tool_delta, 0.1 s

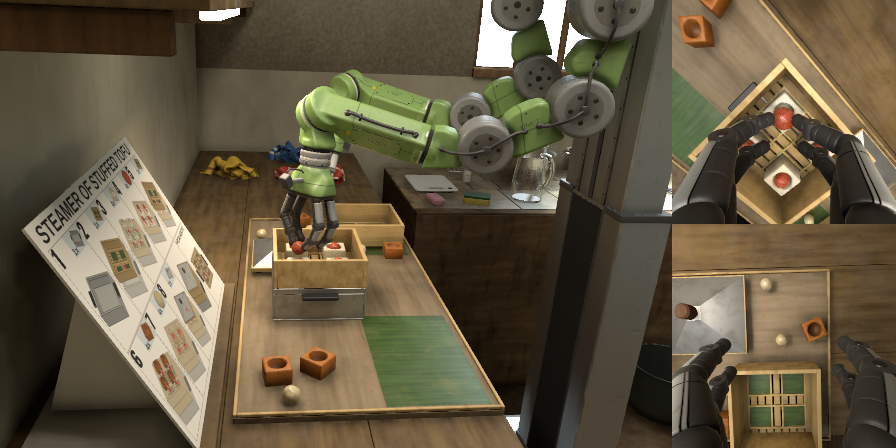R -33 427 1525, -29 96 -4, -11 0 99, 119, tips 18 -67 147, 18 67 147, -18 67 147, -18 -67 147. L -43 432 1104, -9 99 -11, -78 0 62, 17, tips 18 15 146, 18 -18 148, -18 -24 147, -18 25 147. Base. Camera 1369, 1 34 94, 100 -4 0

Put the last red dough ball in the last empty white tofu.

R500500500500500500499t500501500i500500500m500500500r500500500 L497500518500500500485t500490496i500517494m500500500r500500500 B500500500
